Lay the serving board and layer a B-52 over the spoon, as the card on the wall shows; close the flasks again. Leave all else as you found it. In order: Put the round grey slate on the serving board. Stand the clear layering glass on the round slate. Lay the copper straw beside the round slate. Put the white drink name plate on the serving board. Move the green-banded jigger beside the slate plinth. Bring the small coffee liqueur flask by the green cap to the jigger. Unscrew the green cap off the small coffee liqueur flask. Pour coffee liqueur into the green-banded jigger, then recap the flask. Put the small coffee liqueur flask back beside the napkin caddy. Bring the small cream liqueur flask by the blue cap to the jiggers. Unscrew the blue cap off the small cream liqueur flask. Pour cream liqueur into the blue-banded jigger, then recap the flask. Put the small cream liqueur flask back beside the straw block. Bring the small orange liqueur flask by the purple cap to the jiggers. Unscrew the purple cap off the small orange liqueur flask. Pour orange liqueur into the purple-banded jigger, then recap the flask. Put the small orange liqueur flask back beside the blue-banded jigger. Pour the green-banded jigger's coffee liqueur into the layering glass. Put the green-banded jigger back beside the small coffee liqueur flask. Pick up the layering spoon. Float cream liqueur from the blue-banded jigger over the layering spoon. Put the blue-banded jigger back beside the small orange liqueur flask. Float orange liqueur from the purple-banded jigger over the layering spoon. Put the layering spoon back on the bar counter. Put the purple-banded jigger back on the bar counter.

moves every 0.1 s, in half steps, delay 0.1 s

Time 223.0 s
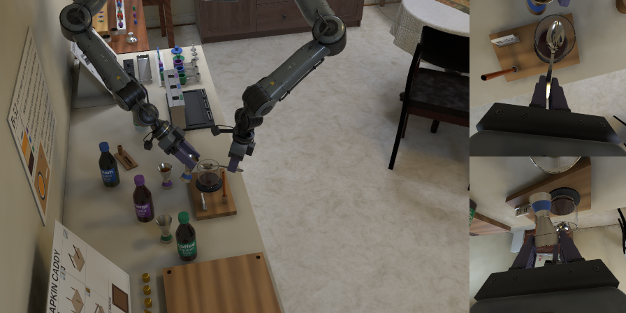C539 R460780595566571476514520597047e370683651 L489789596474596506523500597011e564684621

R514500508493500519500
R513498506493500519500
R512498504493500516500
R509496504493500511500
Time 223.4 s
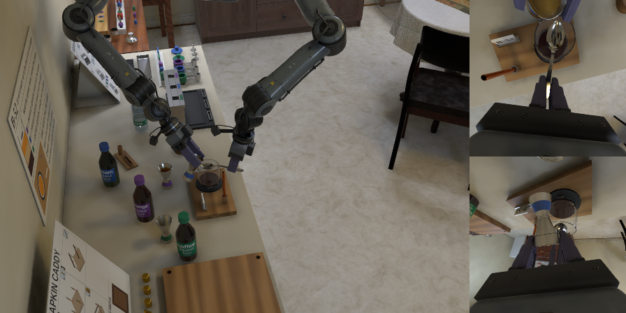C539 R464780596557577471511527595047e373681648 L489789596474596506523500597011e564684621

R505498504495500508500
R502500503498500504500
R503500501499500503500e506492494
R502498499499500503500
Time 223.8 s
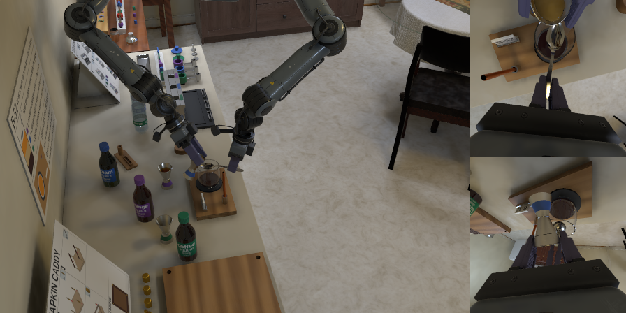C539 R465780597553579469510531595047e374680647 L489789596474596506523500597011e564684621

R502498499
R501500502
R503500501499500503500
hold
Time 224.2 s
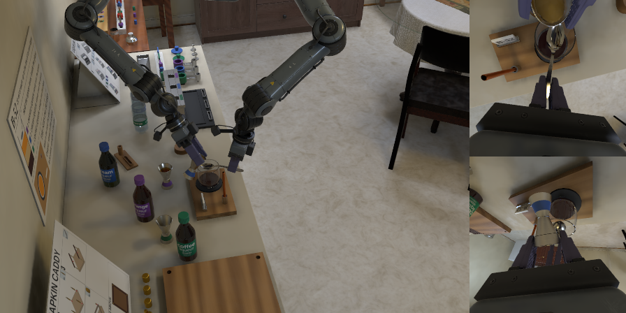C539 R465780597551580468509531595047e375680647 L489789596474596506523500597011e563684621

R500500500498500501500
R498500501498500501500
R500500500499500503500
R502500499499500503500
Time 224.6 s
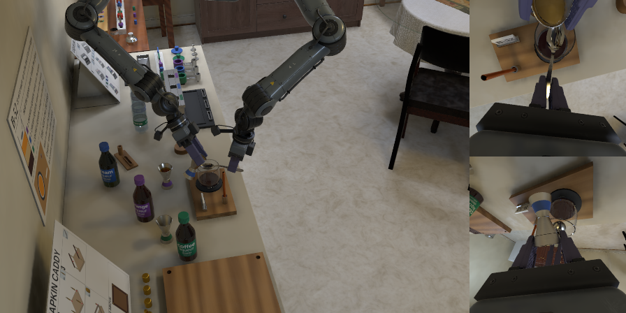C539 R465780597550580468509532594047e375679646 L489789596474596506523500597011e563684621

hold
R498502501499500503500
hold
R500500500498500501500
